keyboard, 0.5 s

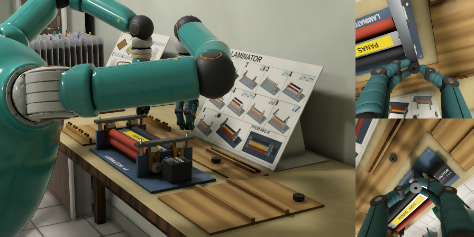R 29 376 1466, 0 100 0, -31 0 -95, 15, tips 0 -17 145, 12 14 146, -12 16 146. L -105 392 1700, -1 100 0, -18 0 98, 16, tips 0 17 145, 12 -17 146, -12 -14 146. Base. Camera 1308, 0 24 97, 100 0 0

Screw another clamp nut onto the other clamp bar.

R> a1 f8 x15 L> x16
